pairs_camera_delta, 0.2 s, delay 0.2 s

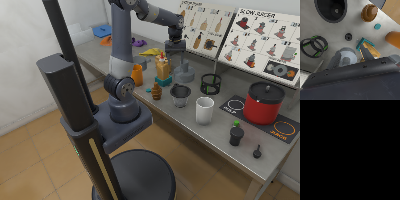R 144 -218 1115, 8 78 62, -99 1 11, 62. Base. Camera 727, -9 -78 -62

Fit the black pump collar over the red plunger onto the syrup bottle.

position x=+10 y=+70 z=+50 rotation rx=+0.0 ry=+0.2 rz=-0.1 | base forward=+0 left=+0 turn_left=+0.0
